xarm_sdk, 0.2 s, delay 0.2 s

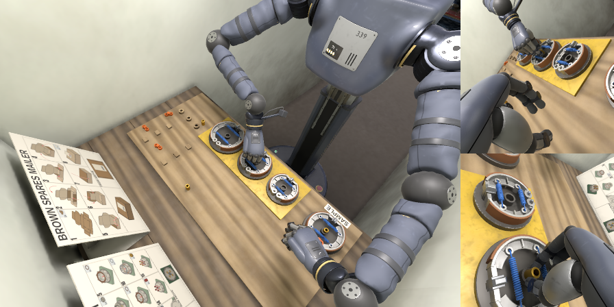R 407 -26 61, 1 1 -100, 64 77 2, 3, tips 15 33 123, 16 57 125, 7 45 63, -10 43 56, -22 42 51. L 564 273 145, 2 -24 -97, 44 87 -21, 31, tips 15 -24 124, 24 -70 125, 7 -70 126, -10 -40 66, -22 -39 60. Base. Camera 806 239 800, -39 -40 -83, -75 66 3
right.set_servo_cartesian([406.9, -26.4, 60.6, 179.1, 0.0, 140.5])
right.set_gripper_position(27)
right.move_thumb(15.0, 33.1, 123.3)
right.move_index(16.0, 57.0, 124.7)
right.move_middle(7.0, 45.4, 63.0)
right.move_ring(-9.9, 43.0, 55.8)
right.move_little(-22.0, 42.1, 51.2)
left.set_servo_cartesian([563.6, 272.7, 144.6, -167.8, 6.9, 154.7])
left.set_gripper_position(277)
left.move_thumb(15.4, -23.6, 124.3)
left.move_index(23.7, -69.7, 125.3)
left.move_middle(6.8, -70.1, 125.7)
left.move_ring(-9.8, -40.2, 65.8)
left.move_little(-21.6, -39.1, 59.7)
base.move(0.0, 0.0, 0.0)

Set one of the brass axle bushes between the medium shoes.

right.set_servo_cartesian([406.4, -28.2, 51.7, 179.9, -0.1, 140.3])
right.set_gripper_position(0)
right.move_thumb(19.0, 61.5, 111.5)
right.move_index(22.1, 28.3, 109.8)
right.move_middle(6.9, 45.5, 63.1)
right.move_ring(-10.0, 43.1, 55.3)
right.move_little(-21.6, 42.1, 51.3)
left.set_servo_cartesian([564.9, 272.5, 144.1, -167.8, 6.8, 154.7])
left.move_thumb(15.5, -23.5, 124.3)
left.move_index(23.6, -69.1, 125.3)
left.move_middle(6.8, -70.2, 125.6)
left.move_ring(-9.8, -40.2, 65.1)
left.move_little(-21.4, -39.1, 59.7)
